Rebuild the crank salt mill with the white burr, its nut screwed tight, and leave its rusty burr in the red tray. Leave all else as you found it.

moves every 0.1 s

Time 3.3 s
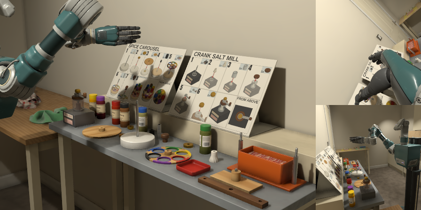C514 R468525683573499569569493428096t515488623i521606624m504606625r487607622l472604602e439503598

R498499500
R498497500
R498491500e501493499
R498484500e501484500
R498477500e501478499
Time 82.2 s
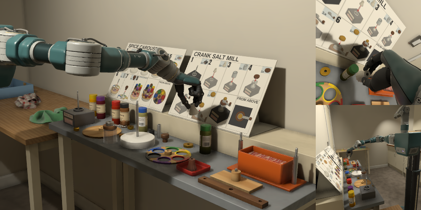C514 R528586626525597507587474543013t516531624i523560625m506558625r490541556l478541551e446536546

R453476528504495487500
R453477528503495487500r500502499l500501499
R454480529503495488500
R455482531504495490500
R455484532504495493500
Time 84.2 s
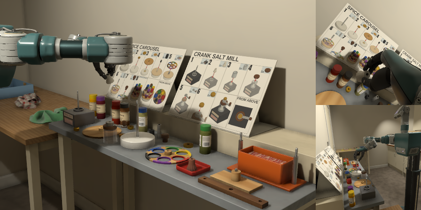C514 R442573701524592530566462565013t515531624i524560625m506558625r490543555l478542550e465536601

R458506538490495507500e496495560
R458505538490495507500m499492496e491495559
R458506539490495507500
R458507538489495507500
R458507538489495508500
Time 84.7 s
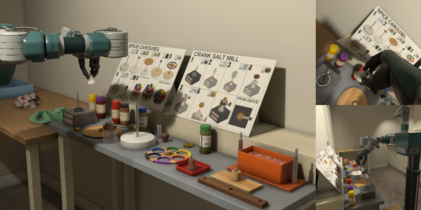C514 R420577720510599513563484576013t515531624i524560625m506558625r490543555l478542550e459534632

R458507537489496508500
R462510534491496507500e476499544
R468513528493496505500e478500535
R481515517496498503500
R491515507
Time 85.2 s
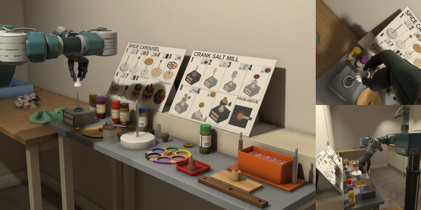C514 R405584733500600500559500580013t515531624i524560625m506558625r490543555l478542550e448536652

R498510501t500511497i499495499m500494498
R499504499500500500500t500509498i499496499m500495498
hold
hold
hold
R499499500
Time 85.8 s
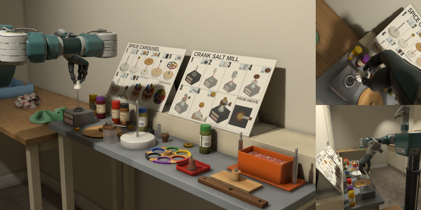C514 R405586733500600500559500580013t515531625i524560625m506558625r490543555l478542550e448537652

hold
R500500499
hold
hold
hold
Rt501512496i499495498
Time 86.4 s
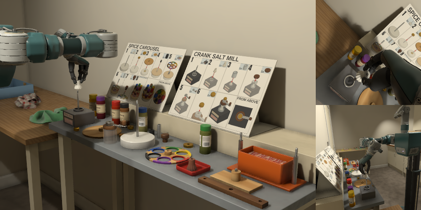C514 R405586733500600500559500580013t515531624i524560625m506558625r490543555l478542550e448537652

R497500499500497500500t501513496i499494498m500493497
R496500498500495500500
R497502498500496500500
R498504499
R498505500
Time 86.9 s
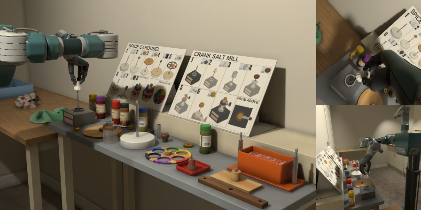C514 R405587732499600500555501583013t515531624i524560625m506558625r490543555l478542550e449538651

R498505500
R498505500
R499505500
R499505500
R499505500
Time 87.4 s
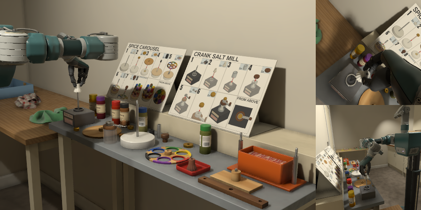C514 R405590732500600500555501583013t515531624i524560625m506558625r490543555l478542550e449540651

R498505500
R498504500
R498505500
R499505500
R499505499
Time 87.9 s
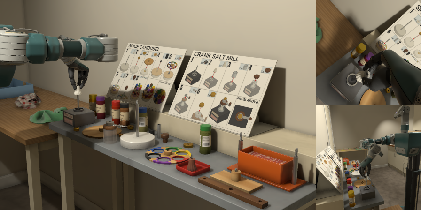C514 R405593732499600500555501583013t515531624i524560625m506558625r490543555l478542550e448542651

R499504500
R498503500
hold
hold
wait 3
R498500500
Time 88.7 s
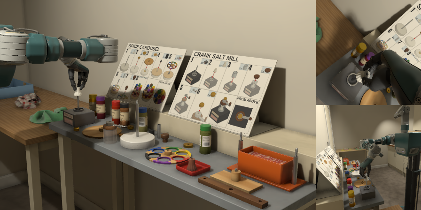C514 R405594732500600500556501583013t515531624i524560625m506558625r490543555l478542550e448542651

hold
hold
R498506500e500501500
R498514500e500506499
R498521500e499509500
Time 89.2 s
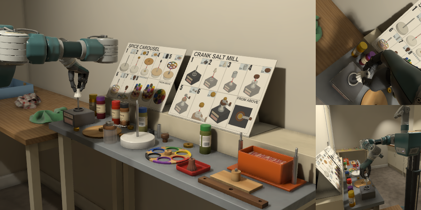C514 R405596732500600500556501583013t515531624i524560625m506558625r490543555l478542550e448543651

R498525500
R498527500t501515495i498492497m500492496
R498525500
R498520500t501516495
R498514500t502517495m500491496
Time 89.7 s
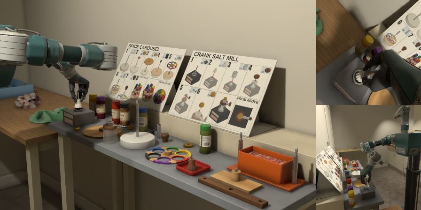C514 R405609732499600499556501583013t515531624i523559625m506558625r490543555l478542550e447550651

R498507500t502518494
R498503500t502519494i498491497
hold
hold
hold
R498502500
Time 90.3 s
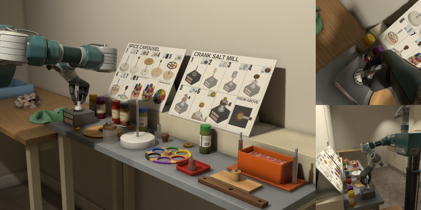C514 R405611732500600500556500583013t515531624i523559625m506558625r490543555l478542550e447551650

R498504500
R498505500
R498505500
R498505500
R498505500
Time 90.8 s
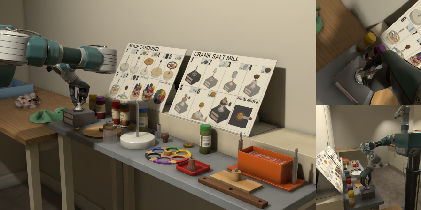C514 R405613732500600500556500583013t515531624i523559625m506558625r490543555l478542550e447552650

R498499500
R498499500
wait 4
Rt501510498i500496499m500495498
Rt501500500i500499500m500499500
Rt500499500i500501500m500501500
Rt500499500i499502500m500502500
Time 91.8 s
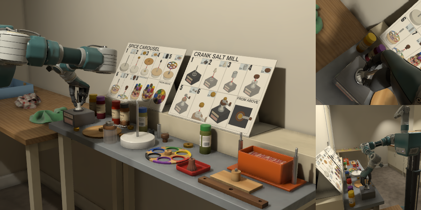C514 R405612732499600500556500583016t515529625i523560625m506559625r490543555l478542550e447552650

Rt500499500i500502500m500503500
R498498500t500501500i500499500m501500500
R498490500t500495500i500505500m500506500r500499501l500499501
R498479500t500498500i500503500m500506500r500498502l501498502
R499464500t501493500i500509500m499512499r500497503l501498503
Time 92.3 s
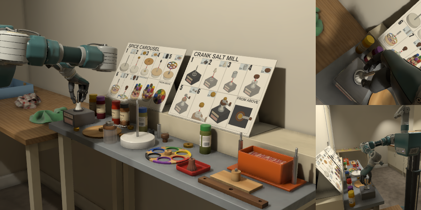C514 R404609732499600500555500583024t514526625i523564625m507565625r490542556l478541551e447551651

R500455498t501490500i500512500m500512500r500499506l501498505e505476499
R505454492t500485500i500516500m500515500r500499504l500499505e509473493
R511461483500498500500t500483500i500518500m500515500l500499503e514476483
R520477469500496500500t500486500i501515500m500514500r500500502l500500502
R527492458500494500500t500492500r500500502l501500502
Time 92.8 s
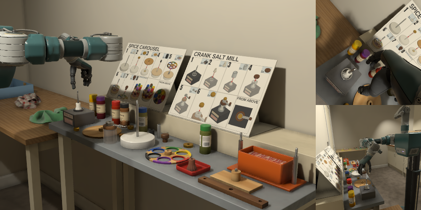C514 R411589723500600500552500585068t515505625i524588626m507588625r490540562l478539557e454540643

R530501452500494500500i500504500
R530502452499494500500r500500502l500500502e522500439
R530502452499494500500r500500502e517497436
R530502453499494500500l500500501e513496432
R530503453500494500500r500500501e507497430
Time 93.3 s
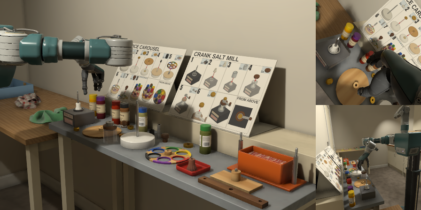C514 R428590699500600500543500590072t515503625i523590626m507590625r490540565l479539560e465539611

R530502453500493500500
R530502452500493500500
R530502452499494500500
R530505453499494500500
R528510456500494500500
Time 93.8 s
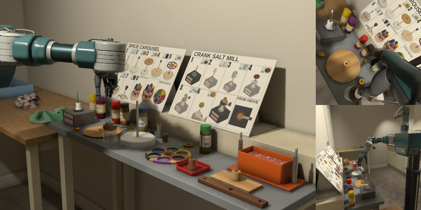C514 R444592674501600500532500595072t515503625i523590626m507590625r491540565l479539560e462538575

R522522466500496501500
R514532477500497500500
R506531489
R502522496
R499511500
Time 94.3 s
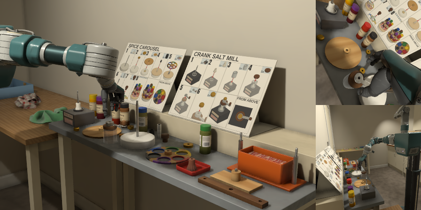C514 R450605666500600500528500596072t515503625i523590626m507590625r491540565l479539560e456541562

hold
hold
hold
R499507499t500499500m500499500
R498515499t501506500i500497500m500496500l500500499
R498523499t500500499i500499500m500499500l501500500
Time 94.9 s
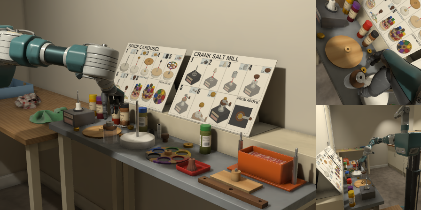C514 R450608666500600500528500596071t515504625i523590626m507589625r491540565l479539560e456542563

R498525499t500504500i500498500m500497500e501505504
R498526499t500498500i500501500m500501500e502504505
R498524500500500500500t500503500i500498500m500497500
R499519500t500504500i500496500m500495500
R499514499
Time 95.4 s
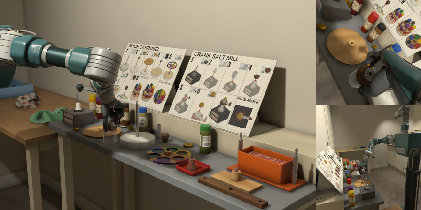C514 R450621666500600500529500596064t515507624i523587626m506586625r491540566l479539560e457545566

R498508500t500504500i500496500m500495500
R498503500t500499500i500496500m500495500
Ri500496500m500495500
Ri500495500m500495500
Ri500495500m500495500
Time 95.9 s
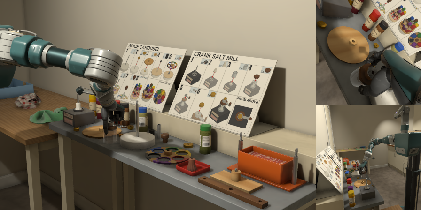C514 R450623666500600500529500596056t515508625i523581626m506578625r491540566l479539560e458545566

Ri500495500m500495500
Ri500495500m499500500
Ri500495500m500501500
Ri500495500
Rt500509500i500497499m500495499l500500499
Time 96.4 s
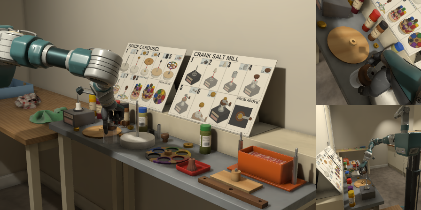C514 R450623666500600500529500596054t515506624i524574626m506577625r491540566l479539560e458545566

Rt501519499i499493499m500491498r499500497l500500498
Rt502527497i499490498m500488497l500500497
R499498500t502524497i499489498r500500497
R499490500t502525496i499486497m500487496r500500497l501500497
R499479500
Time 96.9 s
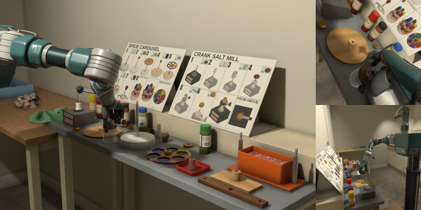C514 R450620666500600500529500596050t515510624i524574626m507574625r490540561l479539556e457545566

R498464500r500500497l501501498
R498453501r500501497l500500498
R499446501
R499443501m499488497r500501498l500500498
R498442502
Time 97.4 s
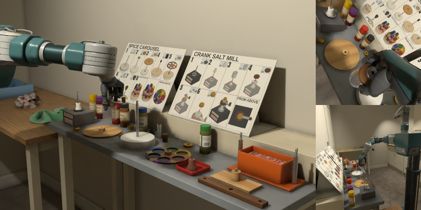C514 R450595666500600501529499596049t515509624i524574625m506574625r490541558l479539553e456539561

R496444505500501500500r500501498l500501499
R488455517500504500500
R479469531499507500500
R471484543499509500500r499501499l500501499e522490557
R468494547500511500500e519490567
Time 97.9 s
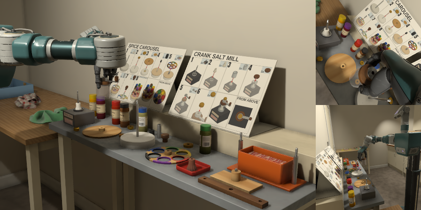C514 R441579679500600500538500592049t515509624i524574625m506574625r490542556l478541551e462534576

R467499548500511500500e514492571
R467500547500511499500
R467498547500511499500
R466499547500511499500
R467499548501511500500e487497572
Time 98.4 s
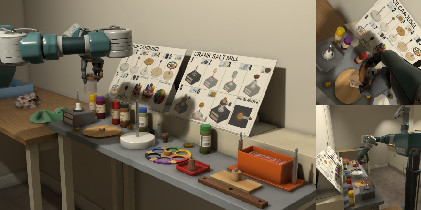C514 R425579703500600500556500583049t515509624i524574625m506574625r490542556l478541551e464532614

R467499548501511499500e482495568
R467499547501511499500
R467500546500511499500
R470499543500510500500
R473500538500509500500
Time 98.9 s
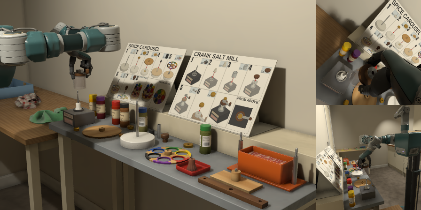C514 R409579727500600499571501571049t515509624i524574625m506574625r490542556l478541551e451531647

R481503526501506500500e479499529
R488507515501503499500e487502517
R496505505e495501506
Re499501501
hold
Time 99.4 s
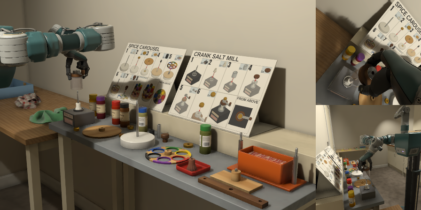C514 R405581732500600500574500568049t515509624i524574625m506574625r490542556l478541551e445531656

hold
hold
hold
R498506501500498500500
R499513501500496500500
R499524500500496500500
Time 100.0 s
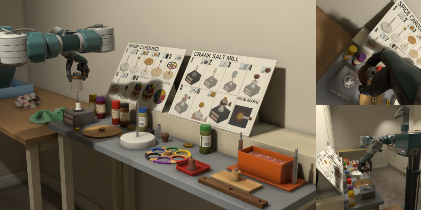C514 R405584733500600500571500570049t515509624i524574625m506574625r490542556l478541551e445533655

R499530499
R498528499
R498519500
R498509500
hold
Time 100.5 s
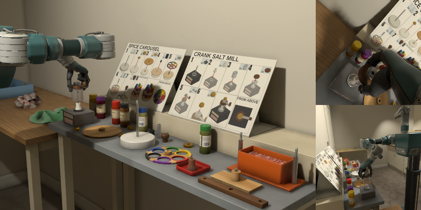C514 R405595733500600500571500571049t515509624i524574625m506574625r490542556l478541551e445539655

Rt500525497r500501500l500501500
hold
hold
R499500500
R499501500
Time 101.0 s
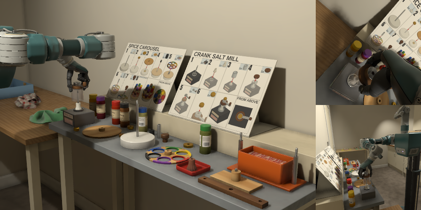C514 R405595733500600500571500571050t514509624i524574625m506574625r490543556l478542551e445540655

R499503500
R499504500
R499505500
R499505500
R498506500
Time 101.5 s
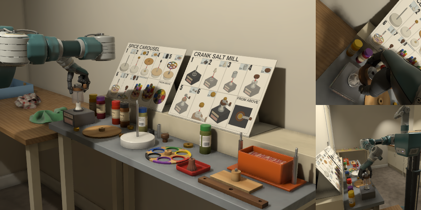C514 R405597733500600500571500571050t514509624i524574625m506574625r490543556l478542551e445541655

R498506499
R498506499t502525496i498487497
R499505500e500499500
R499505500
R499505500
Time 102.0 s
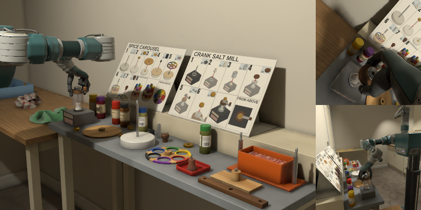C514 R405601733500600500571500571049t515509624i523574625m506574625r490543556l478542551e445542655

R498506499
R498505500
R498505500
R499505500
R499505500
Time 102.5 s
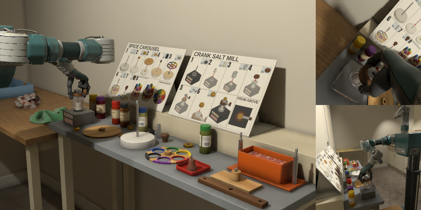C514 R405604733500600500571500571049t515509624i523574625m506574625r490543556l478542551e445544655

R499505500
R498506499
R499506499
R499499500
R499499500
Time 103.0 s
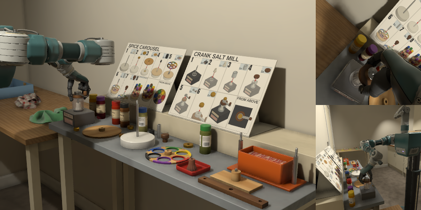C514 R405605733500600500571500571050t515509624i523574625m506574625r490543556l478542551e445545655

hold
hold
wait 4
R498500499
R498501499
R499502500
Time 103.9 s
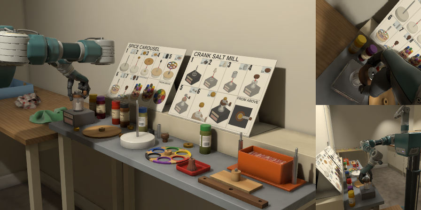C514 R405605733500600500571500571050t515509624i523574625m506574625r490543556l478542551e445545655

R499502500
R499502500
hold
R498501500t503525497m500488496
R498501500
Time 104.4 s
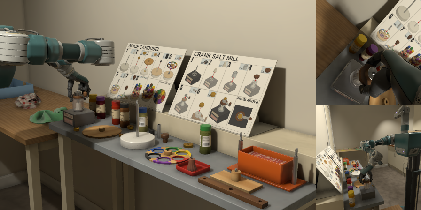C514 R405606733500600500571500571050t515509624i523574625m506574625r490543556l478542551e444546655

R498502500
R499502499
hold
R498501500
R498502500
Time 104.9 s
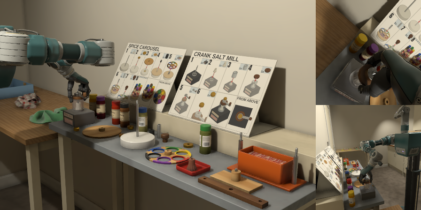C514 R405607733500600500571500571050t516509624i523574625m506573625r490543556l478542551e444546655

hold
R498502500
R498502500t500526497
R498501500
R498500499
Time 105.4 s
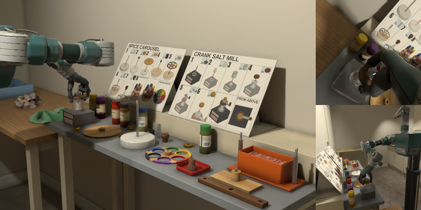C514 R405608733500600500571500571049t515509624i523574625m506573625r490543556l478542551e444546655

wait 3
R499501499
hold
R497501500
R497500500
R499500500
hold
